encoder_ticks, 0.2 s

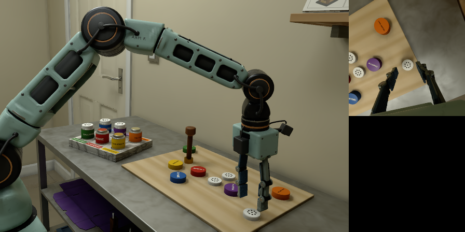R joints 15 36 -26 79 20 64 -34, 535 -308 68, 10 -2 -99, -19 -98 0, 61. Torso joints 236. Base. Camera -78 -723 450, 62 74 -25, 77 -63 5
2223,2458,1747,2948,2274,2774,1666,61,236,0,0,2048

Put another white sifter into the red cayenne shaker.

2224,2463,1748,2952,2275,2759,1664,61,236,0,0,2048
